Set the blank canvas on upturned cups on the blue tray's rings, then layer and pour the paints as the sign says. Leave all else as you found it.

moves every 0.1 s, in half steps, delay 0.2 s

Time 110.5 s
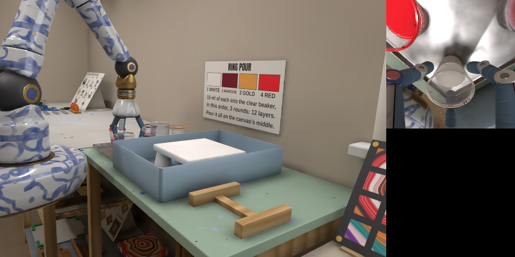C511 R446561498500600500584500445058t500462646i532519646m468519646e405437462

Rt500504500i496497500m504498500
Rt500505500i495497500m504497500
Rt500499500i500499500m504497500
Rt500499500m504497500
Rt500503499i496497498m503499499
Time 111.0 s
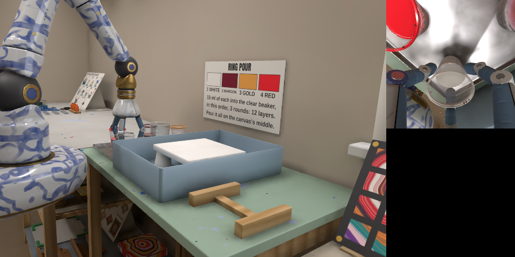C511 R446561498500600500584500445049t500467647i528517647m472516647e405437462

Rt500509498i490495497m506497498
Rt500512497i486493496m509495496
Rm510494496
Rt500509497i488492496
hold
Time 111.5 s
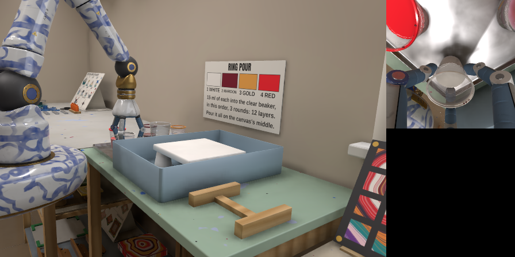C511 R446561498500600500584500445046t500468646i527516647m474515647e405437462

hold
R500486500
R500470500
R500448503
R503430505503500503500
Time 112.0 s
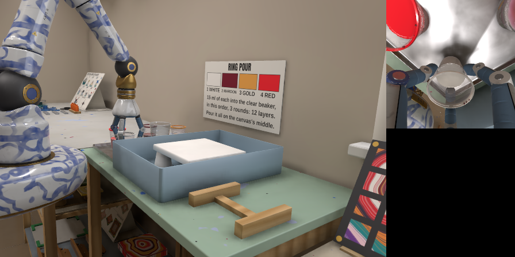C511 R446560498500600500584500445045t500469646i526516647m474515646e405437461

R511418514508504509500
R517420524513508513500i489491495
R522438536518512519500
R527460543522514523500
R532480546525514526500
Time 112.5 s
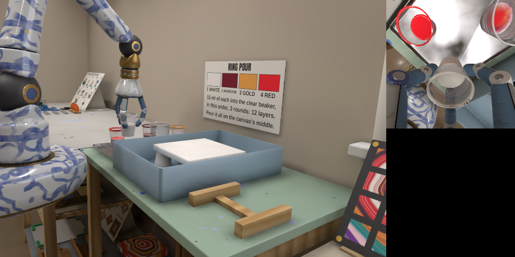C511 R448542501495600505582507443045t500469646i526516647m474515646e401434452

R532490546525516526500
R530494545525516526500e538520541
R530496545525516526500i488493496m511494496
R530496545527516524500
R532496544527516524500
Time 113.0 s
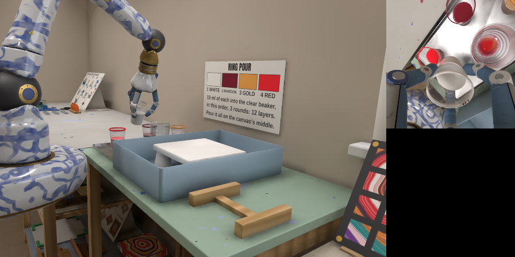C511 R455536513476593528569537437045t500468646i526515646m474514646e409437459

R530496542525516526500
R529498544525516526500
R526506541525514523500
R524516535524512522500
R515518520525508520500
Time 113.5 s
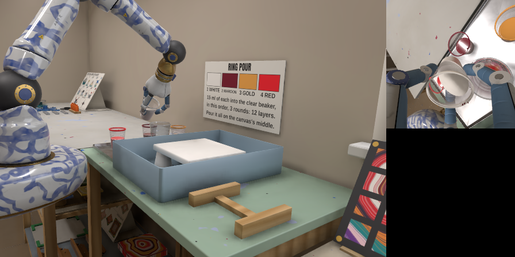C511 R462535526462577551548564440045t500468646i526516646m474514646e422444467

R507514503528504520500
R502508494528500520500
R502504494526500519500
R504502495520500514500
R501500496514500509500
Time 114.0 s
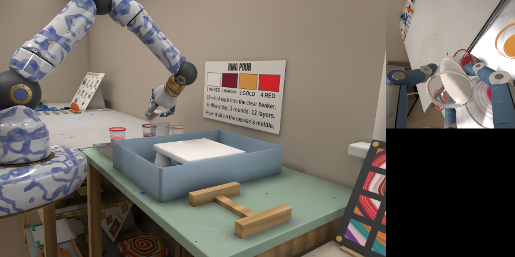C511 R465538530452555569531584455045t500469646i526516646m474514646e435452469

hold
hold
hold
hold
hold
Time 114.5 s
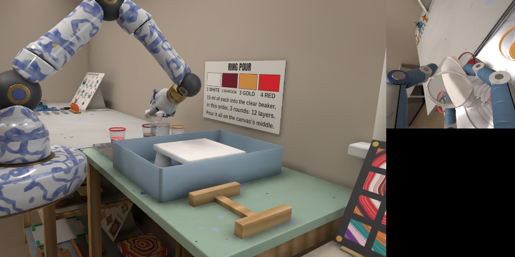C511 R465538530449544574525590464045t500469646i526516646m474514646e440455468

hold
hold
hold
hold
hold
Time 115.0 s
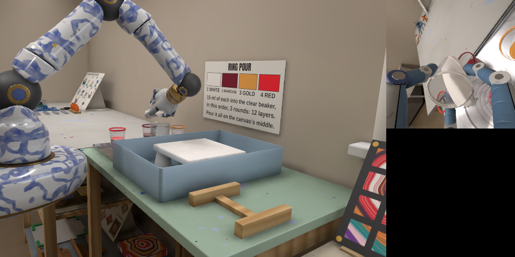C511 R465538530449544574525590464045t500469646i526516646m474514646e439455468

R500498500497500497500
R499498502492500494500
R497498503485500490500
R497500503479500485500
R496496505474500481500
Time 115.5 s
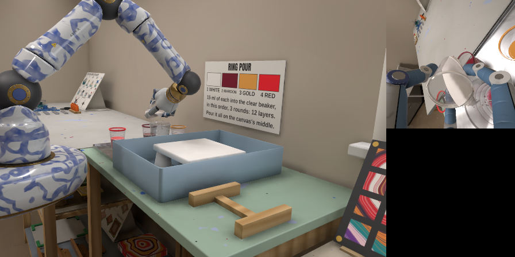C511 R465538530450547573527588462045t500469646i526516646m474514646e438454468

R493492502472500480500
R490484490475496480500
R483478476478492480500
R475484464478488480500
R472494459475486477500
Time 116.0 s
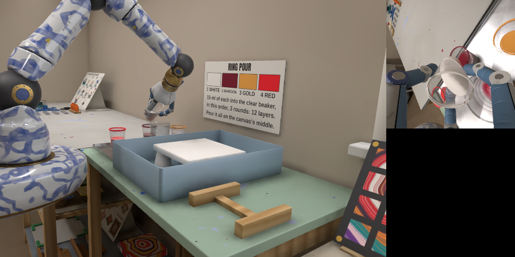C511 R464537529458568560540573445045t500469646i526516646m474514646e428448468

R471502456475484474500
R470504455476484475500
R470504455475484477500
R471504456473484476500
R471504456475484474500
